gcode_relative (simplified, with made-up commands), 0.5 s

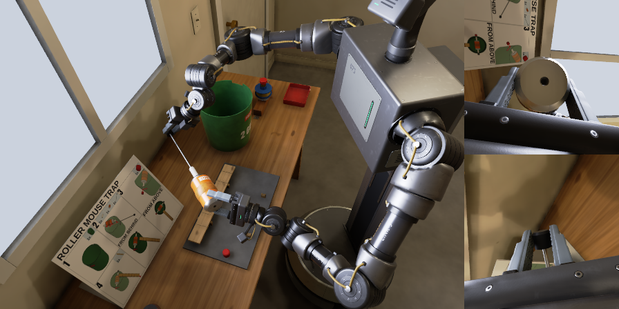R 726 -234 255, 69 -12 -72, -72 -26 -64, 25. L 610 107 251, 88 -46 12, -16 -6 99, 64. Base. Camera 571 702 1158, -5 -65 -76, -98 16 -7

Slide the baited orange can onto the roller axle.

T1 G91 G1 X0.0 Y0.0 Z0.0 A0.0 B0.0 C0.0 S0.0
T2 G91 G1 X2.6 Y-6.0 Z0.3 A0.0 B0.0 C0.0 S61.3
